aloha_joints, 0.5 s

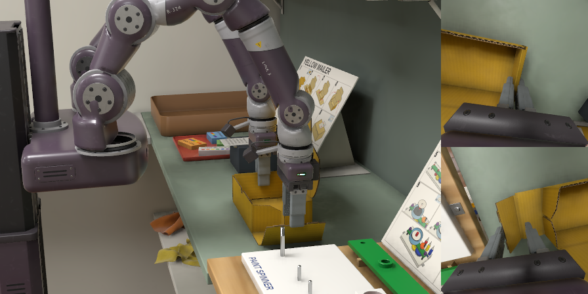R joints 16 24 36 94 10 28 -23, 416 -272 68, 0 9 -100, 4 100 9, 45. L joints -24 42 15 98 -1 26 23, 432 26 53, 1 1 -100, 4 100 1, 10. Torso joints 782. Base. Camera -5 -1613 584, 19 95 -26, 98 -21 -2
[-0.415, 0.725, 0.254, 1.708, -0.016, 0.452, 0.394, 0.11, 0.279, 0.420, 0.632, 1.634, 0.182, 0.482, -0.403, 0.47, 0.782, 0.000, 0.000, 0.000]

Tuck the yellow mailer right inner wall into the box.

[-0.418, 0.744, 0.260, 1.698, -0.017, 0.438, 0.400, 0.01, 0.271, 0.420, 0.633, 1.632, 0.216, 0.497, -0.424, 0.46, 0.781, 0.000, 0.000, 0.000]
